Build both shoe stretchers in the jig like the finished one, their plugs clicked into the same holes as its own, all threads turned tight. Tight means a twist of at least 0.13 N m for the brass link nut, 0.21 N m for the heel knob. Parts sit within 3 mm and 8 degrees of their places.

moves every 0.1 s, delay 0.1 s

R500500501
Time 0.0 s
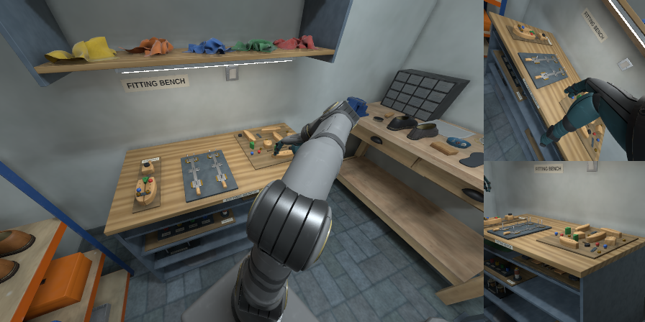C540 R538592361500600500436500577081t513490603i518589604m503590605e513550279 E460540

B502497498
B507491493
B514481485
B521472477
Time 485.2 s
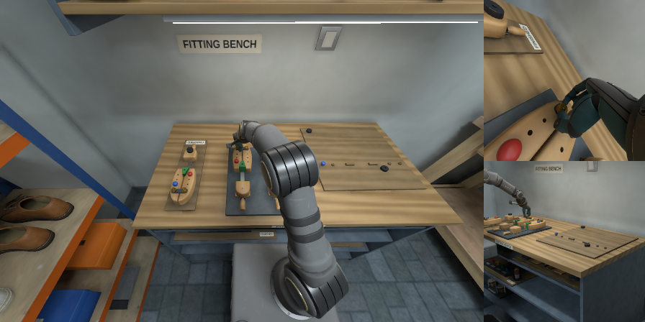C549 R494641391500600500470500595006t512526591i515550592m506538553e520561298 E500549

R501500500499507500500
R501500500499514500500
R501500500500518500500
R502500500500517500500
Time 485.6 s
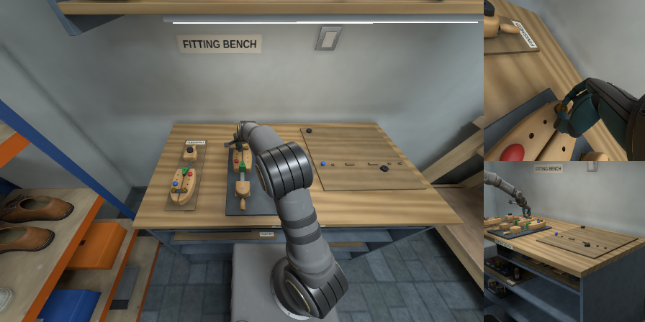C549 R494641391500600500479500598006t512526591i515550592m506538553e518561297 E500549

R502500500500512500500
hold
Rt507519489i503483489
hold
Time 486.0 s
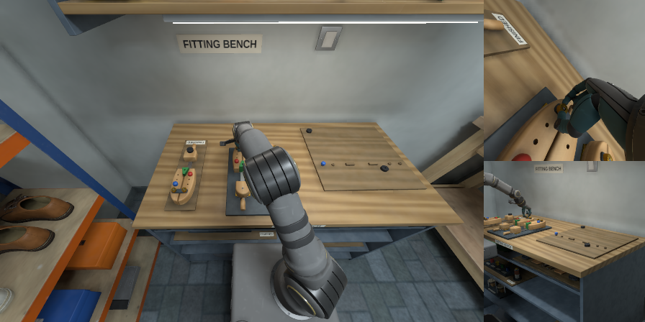C549 R495641391500600500492500600006t512526591i515550592m506538553e512562295 E500549

R501500500
R501500500500501500500
R501500500500505500500
R501500500500509500500
R501500500500512500500
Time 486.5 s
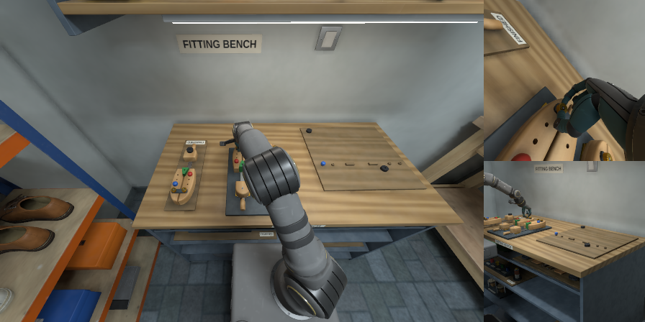C549 R495641391500600500494500600006t513526591i517550592m506538553e511563294 E500549

R501500500500512500500
Rt508519488i503482488
hold
R501500500500502500500i503483489
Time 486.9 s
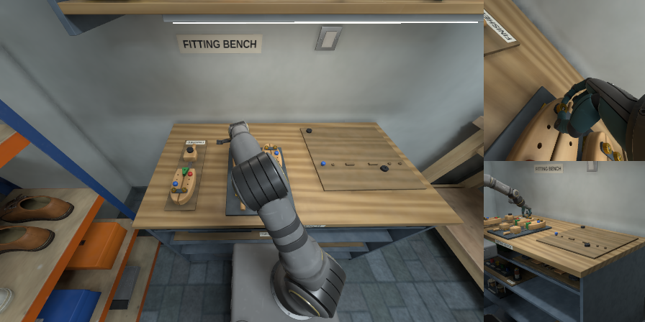C549 R495641391500600500507500600006t512526591i516550592m506538553e507564293 E500549

hold
hold
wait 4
R501500500499500500500t505511495i502491495
Rt499500500i500499500
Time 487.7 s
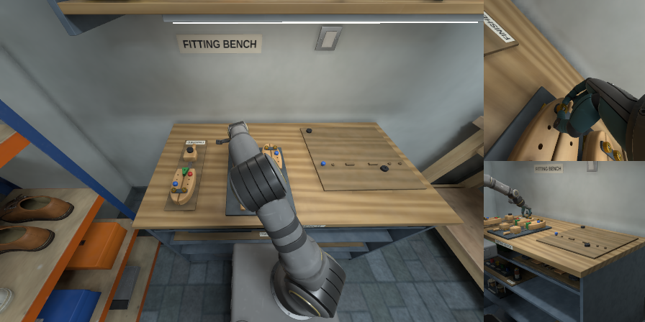C549 R495641391500600501507499600006t513526591i515550592m506538553e506565293 E500549

R501500500500499500500t500499500i500501500
R501500500500499500500t500498500i500502500
R501500500500498500500t500497500i499502500
Rt500497500i499503500
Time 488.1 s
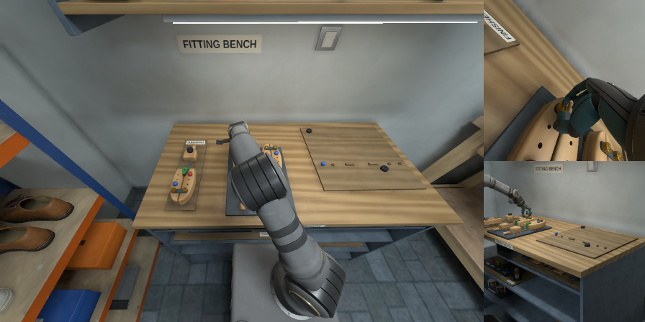C549 R495641391500600500506500600008t512524591i515552592m506538553e507564293 E500549

Rt500496500i499504500
Rt501499500m500499504
Rm500500505
Rt501502499i500501499m500500505
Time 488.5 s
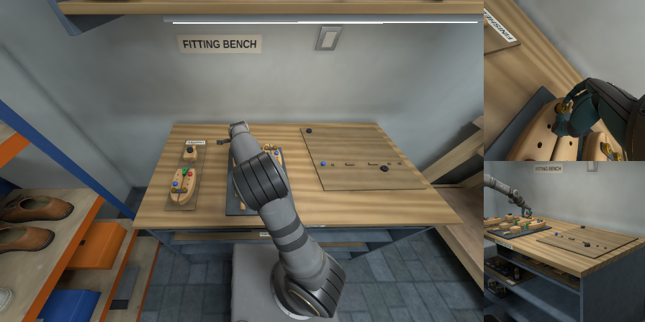C549 R495641391500600500505500600013t513520591i514556592m506537553e507564293 E500549

Rm499500505
Rt501501500m499500505
Rm500500504
Rm500500502
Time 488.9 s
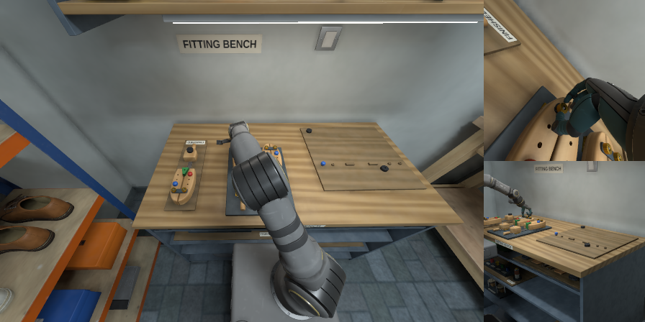C549 R495641391500600500505500600012t514522590i514557591m505537560e507564293 E500549

hold
hold
R501496500t500498500i500502500
R501493500500499500500
R502491501500496500500
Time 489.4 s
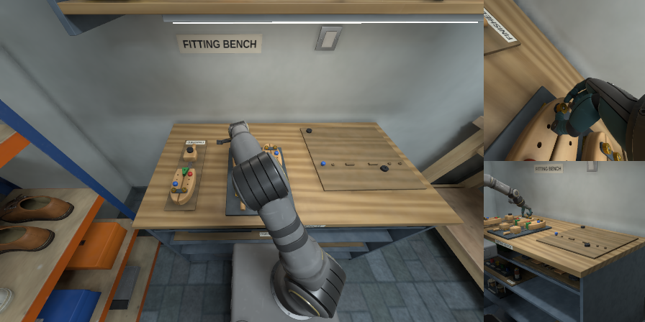C549 R495641391500600500505500600013t514521591i514558591m505537562e507564293 E500549

R504492501500491500500
R507494501500482500500
R509496500500473500500
R511497500499465500500e544491514
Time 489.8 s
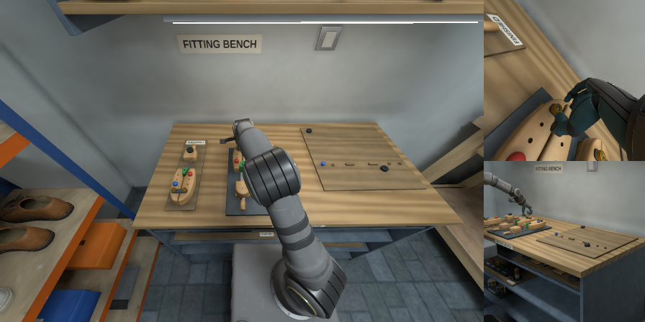C549 R496638391500600500490500599015t514520591i514559591m505537562e512562294 E500549

R512497500500460500500e546497517
R513498501500457501500e543503519
R513499501500457501500
R512500501500458501500
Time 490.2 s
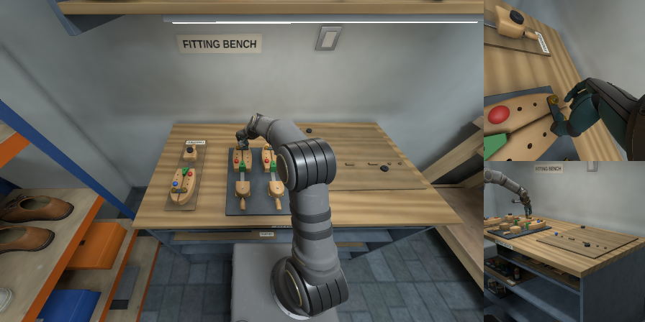C549 R500638391501600500444501583015t514520591i514559591m505537562e528560299 E500549

R511501501500462501500
R509504501500470501500
R507507500500480501500
R503510500500489500500
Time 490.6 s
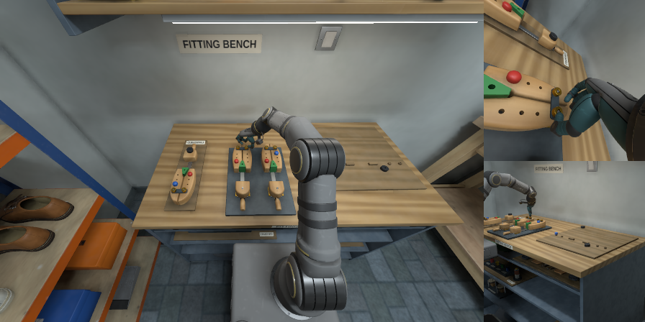C549 R503638391500600500414500550015t514520591i514559591m505537562e537565307 E500549

R501510499
R501508500
R501504500
hold
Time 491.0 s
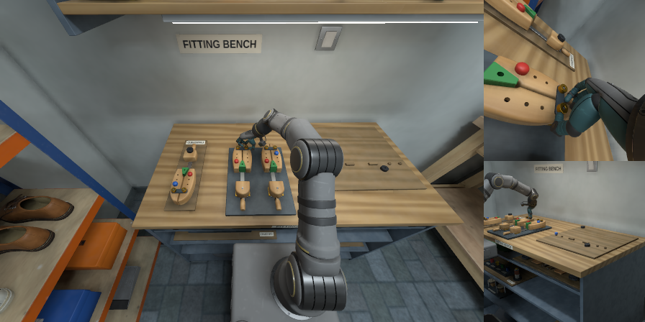C549 R504642391500600500410500545015t514520591i514559591m505537562e538568309 E500549

hold
R501499500500501500500t500505500i500495501
hold
R501499500500501500500i500495500
R501500500500502500500t501500500i501495500
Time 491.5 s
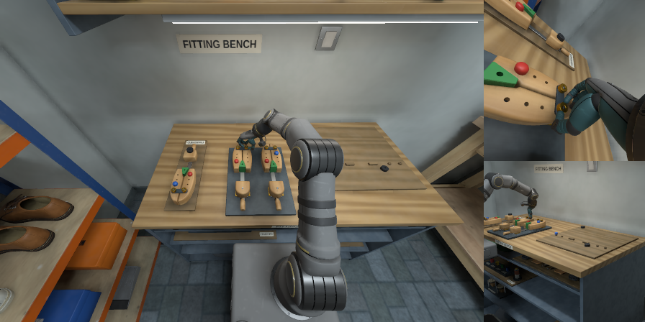C549 R504642391500600500411500545009t514524591i514555592m505537562e538568309 E500549

R500500500500503500500t500497500i501495500
R500500500500507500500i501495500
R501500500500523500500t500500499i500499499
R502500499500541500500t500504498i500498498m500500499
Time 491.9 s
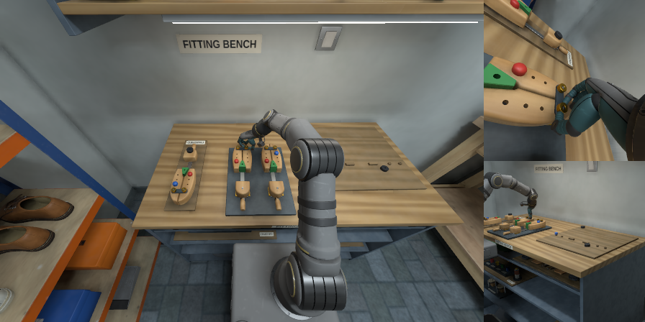C549 R504642391500600500414500551009t514522591i515550592m505537562e538567308 E500549

R502500499500553500500t500506498i500496498m500500497
R502500499500556500500t500504499
R502501499500556500500i501495498m500500497
R502501499500556500500t501504499m500500497
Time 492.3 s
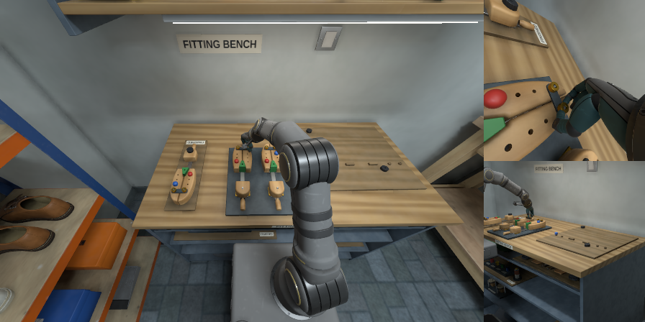C549 R505642391500600499462501592006t514525590i515550591m505537559e529560300 E500549

R502500499500556500500i501495498
R502499499500557499500m500500497e424535482
R500498499501557499500t501505498i501493497
R499498500501557498500t501505498m500500498
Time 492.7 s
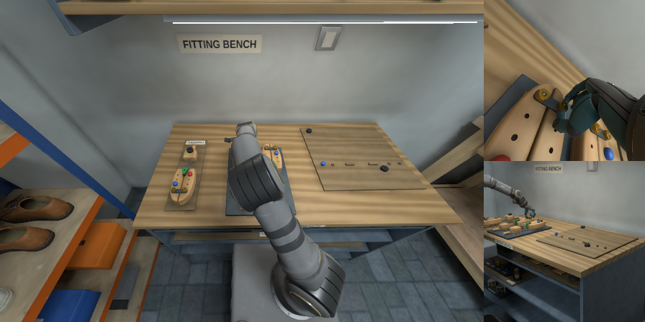C549 R506642391499600499531502595006t514525590i515550591m505537556e505565293 E500549

R499498500501557499500m500500498
R499499500500554499500
R498500500500537499500
R499501500499518499500t504506497m500501499
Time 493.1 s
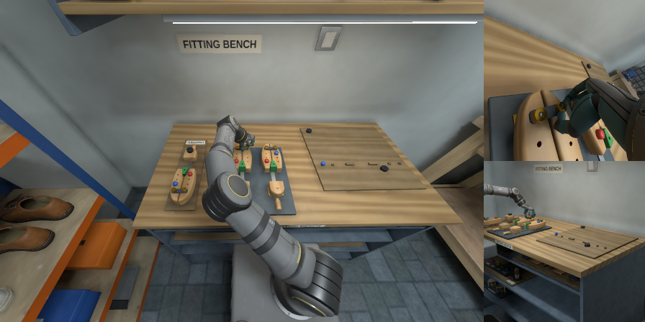C549 R505641391499600501585500553005t511525591i515549591m505537554e491583295 E500549

hold
hold
hold
R499500502499498500500t502503499i500497499
R498498502499494500500t499500500i500499500
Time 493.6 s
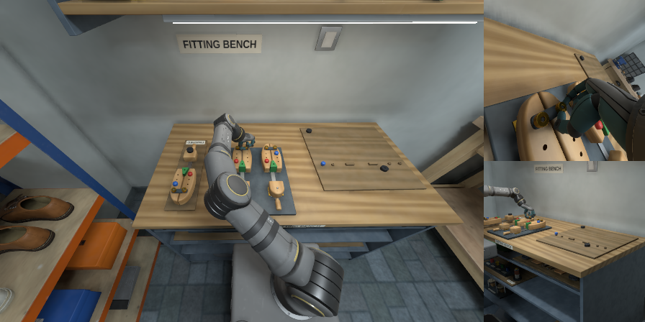C549 R505641390500600501589500546006t512525591i515549591m505538553e491586298 E500549

R498498503499478500500t500499500i500501500
R499498502499462500500t501498499i500502499
R500499501499450500500t501498499i500502499
R501500500499447500500t500497500i500502500
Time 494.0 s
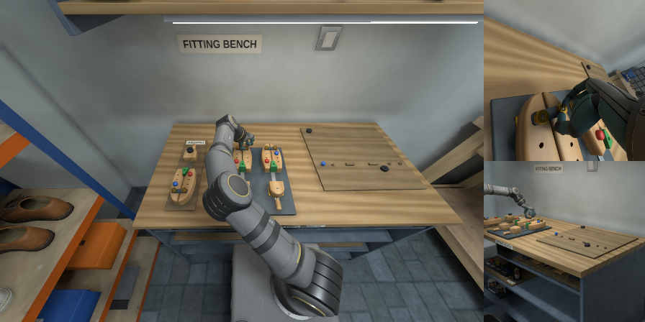C549 R505641391500600500576500565008t511524591i515551592m505538553e491581294 E500549

R501501500500446500500i500503500
R501501500500446500500t501500500i499504500m500499504
R501500501500446501500t502501500m500500505
R500498501500446501500m500500505
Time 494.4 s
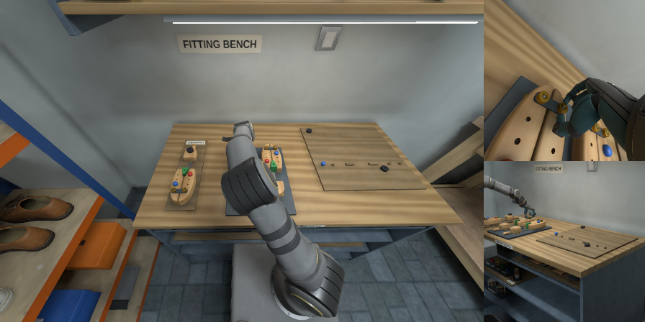C549 R505642391500600499519501598012t511521591i515555591m505538554e506565292 E500549

R500496502501446501500t502501500m500500505
R500496502501446501500m500499504e553503523
R500496502501445501500m500499503
R500499501500447502500
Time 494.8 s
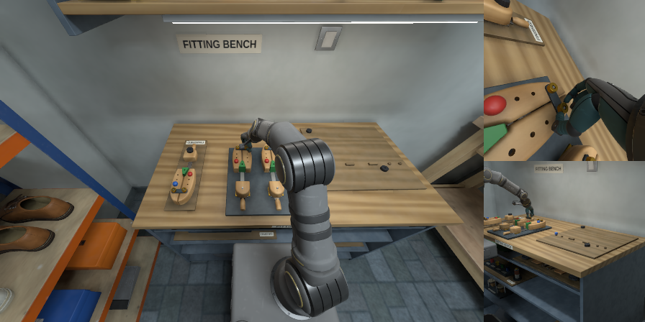C549 R504641391502600500453501588012t513522591i514557591m505537561e529560300 E500549

R501501501499458502500m500500501
R501504500499471502500
R501504500499484501500
hold
